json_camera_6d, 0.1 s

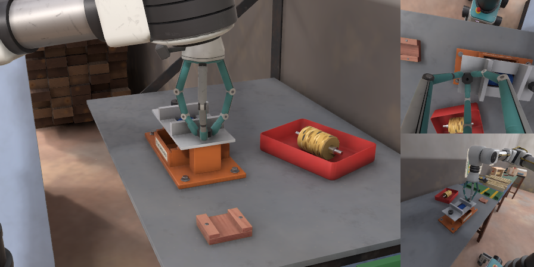R 8 -4 1069, 1 92 38, 5 -39 92, 22, tips 0 -18 198, 15 8 199, -15 10 199. Camera 1297, -2 -92 -38
{"arm": {"position": [0.008, -0.004, 1.069], "rotation": [-0.999, -0.007, 0.052, 0.050, -0.385, 0.921], "gripper": 0.022, "thumb": [0.000, -0.018, 0.198], "index": [0.015, 0.008, 0.199], "middle": [-0.015, 0.010, 0.199]}}

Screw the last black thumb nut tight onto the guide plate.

{"arm": {"position": [0.009, -0.004, 1.069], "rotation": [-0.739, -0.251, 0.626, 0.674, -0.296, 0.677], "gripper": 0.008, "thumb": [0.000, -0.003, 0.194], "index": [-0.007, -0.001, 0.191], "middle": [0.005, -0.004, 0.191]}}
